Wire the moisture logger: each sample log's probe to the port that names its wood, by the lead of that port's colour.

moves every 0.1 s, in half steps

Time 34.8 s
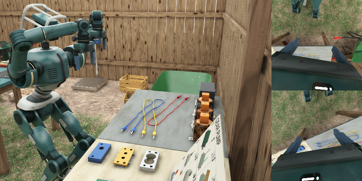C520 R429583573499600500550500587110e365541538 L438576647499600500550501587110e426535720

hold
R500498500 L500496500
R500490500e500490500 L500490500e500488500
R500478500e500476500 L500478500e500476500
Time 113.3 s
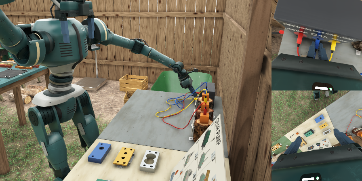C520 R447532474500600500556500583110e380498451 L595645621554583484472500404013e500569652

L529498491
hold
L519498494
hold
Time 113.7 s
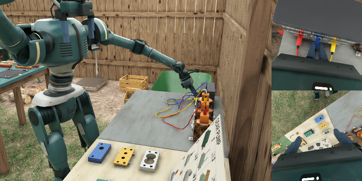C520 R447532474500600500556500583110e380498451 L595645620553583485472500404013e501570650

hold
hold
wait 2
L521498492
L523498492
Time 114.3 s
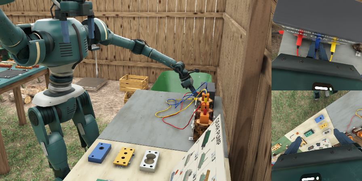C520 R447532474500600500556500583110e380498451 L595645620553583485472500404013e501570650

hold
hold
L512498497
L502498500
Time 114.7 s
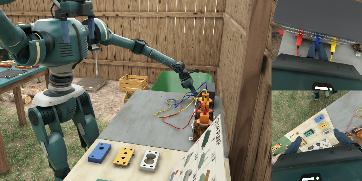C520 R447532474499600500556500583110e380498451 L595645620554583484472500404013e501570650

L500498500
L500498500
hold
hold
L500498500500500498538
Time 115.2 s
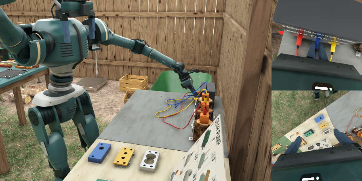C520 R448532474499600500556500583110e380498451 L595645620554582484472500404013e501569651

hold
hold
hold
hold
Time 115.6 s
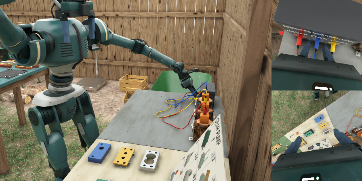C520 R447532474499600500556500583110e380498451 L595645620555582484472500404045e500569652

hold
L498498502
L487482505
L473462509
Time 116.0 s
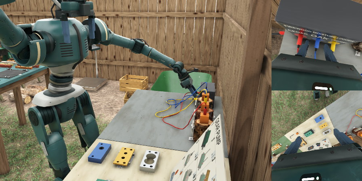C520 R448532474499600500556500583110e380498451 L594643621555582484472500404051e500568653

L452440515500500504500
L438424518501500508500
L425418523504500517500
L417420524508500525500
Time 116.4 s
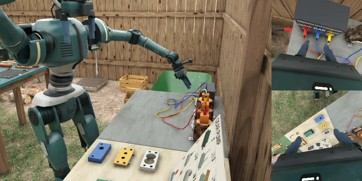C520 R447532474499600500556500583110e380498451 L582628625550585486472500404051e493553665

L419424524507500527500
L426430521506502525500
L442448516504502519500
L461464510503500512500
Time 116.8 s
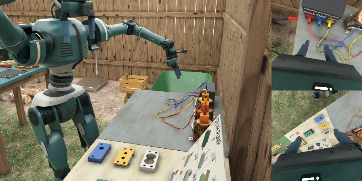C520 R447532474499600500556500583110e380498451 L567614629536593490472500404051e486540672

L481482504501500508500
hold
hold
hold
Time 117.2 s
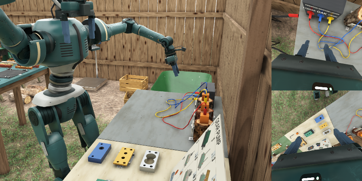C520 R447532474499600500556500583110e380498451 L564612630533594490472500404051e485539672

hold
hold
hold
hold
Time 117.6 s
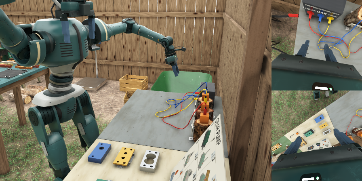C520 R447532474499600500556500583110e380498451 L564612629533594490472500404051e485539672

hold
hold
hold
hold
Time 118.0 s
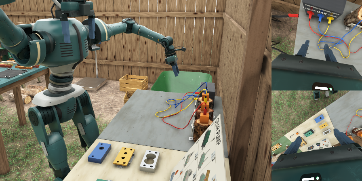C520 R447532474499600500556500583110e380498451 L565612629533594490472500404051e485539672

done
